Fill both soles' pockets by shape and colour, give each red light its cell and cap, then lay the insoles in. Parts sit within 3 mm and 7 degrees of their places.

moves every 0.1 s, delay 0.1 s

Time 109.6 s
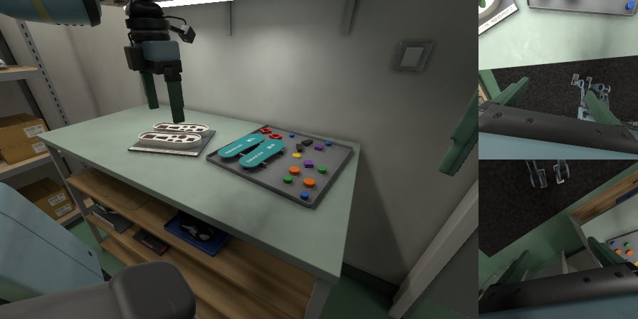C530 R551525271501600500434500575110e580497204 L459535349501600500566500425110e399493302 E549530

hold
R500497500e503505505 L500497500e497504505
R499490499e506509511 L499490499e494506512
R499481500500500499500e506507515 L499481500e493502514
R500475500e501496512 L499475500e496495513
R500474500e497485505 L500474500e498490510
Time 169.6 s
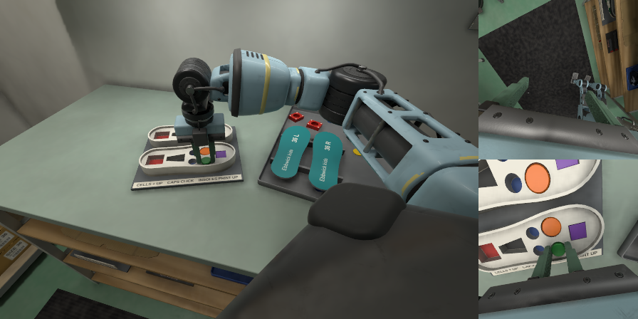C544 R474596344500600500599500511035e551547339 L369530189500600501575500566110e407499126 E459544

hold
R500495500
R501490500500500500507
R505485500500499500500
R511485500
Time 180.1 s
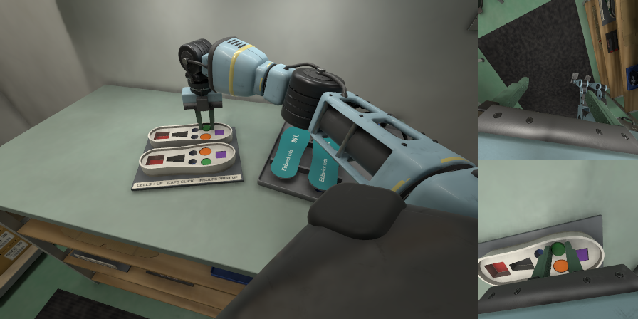C544 R470597383500600500599500511026e532547336 L369530189500600501575500566110e407499126 E459544

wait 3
R500500500500500500510
R500500500500500500506
hold
hold
R500499500
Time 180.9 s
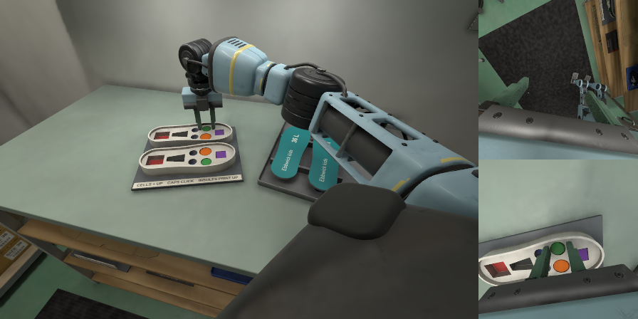C544 R470597383500600500599500511032e532547336 L369530189500600501575500566110e407499126 E459544

R500495500
R502490500
R506486501500498500500
R514486503500496500500
R524492505499493500500
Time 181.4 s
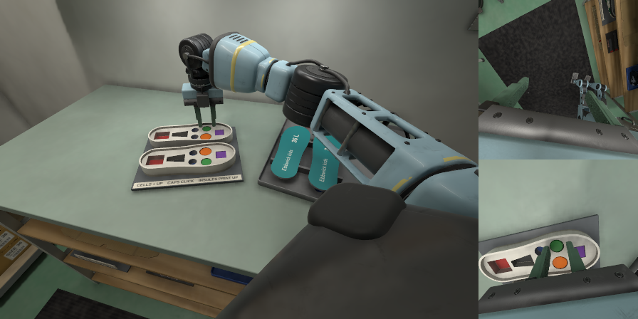C544 R472592383500600500599500513032e535545337 L369530189500600501575500566110e407499126 E459544

R534498507499491500500
R544500508500488500500
R550500509500486500500
R553500510500486500500
R553500510500486500500
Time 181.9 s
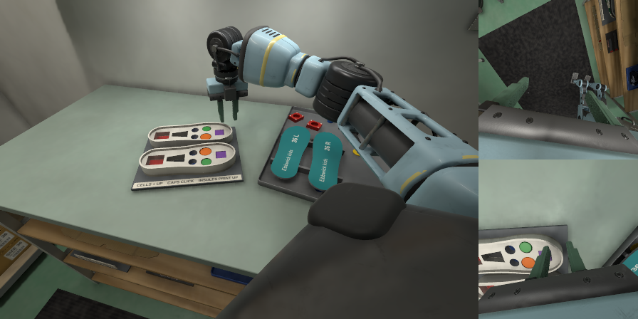C544 R493591388500600500594500533032e556545339 L369530189500600501575499566110e407499126 E459544

R552500510500486500500
R552500510499486500500
R552500510499486500500
R553500510500486500500
R553500510500485500500
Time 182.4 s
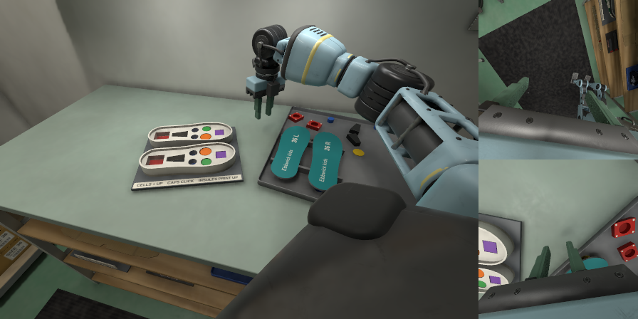C544 R521591393500600500582500557032e576546336 L369530189500600501575499566110e407499126 E459544

R552500511500485500500
R552500511500486500500
R552500510500486500500
R553500510500486500500
R552500510500486500500
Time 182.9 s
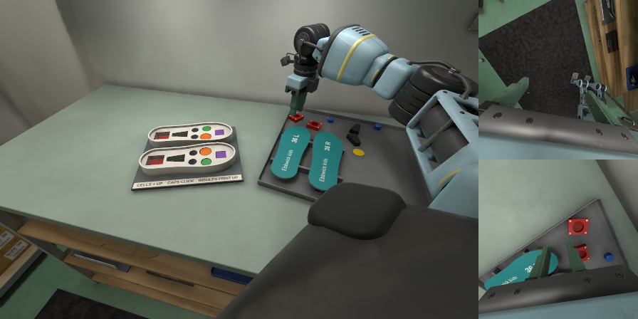C544 R550591399500600500564500577032e589545332 L369530189500600501575499566110e407499126 E459544

R551500510500486500500
R547500510501487500500
R541500508501489500500
R532502506500491500500
R524506505500493499500
